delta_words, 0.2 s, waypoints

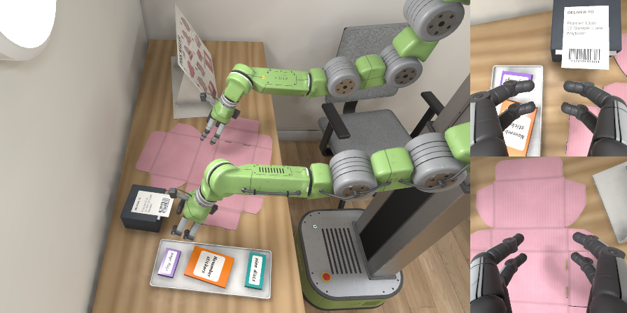R -43 879 806, -38 93 0, 18 7 98, 75, tips 18 -46 147, 18 46 147, -18 46 147, -18 -46 147. L -113 892 447, -47 88 -6, 9 11 99, 39, tips 18 28 131, 18 -27 130, -18 -27 130, -18 27 130. Base. Camera 976, 4 79 62, 100 -5 0

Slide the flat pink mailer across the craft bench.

R right 4 down 22 away 25 cw 1 open 1i500500500m500500500r500500500 L right 3 down 21 away 27 tipaway 0 close 11t500494498i500507498m500507498r500493498
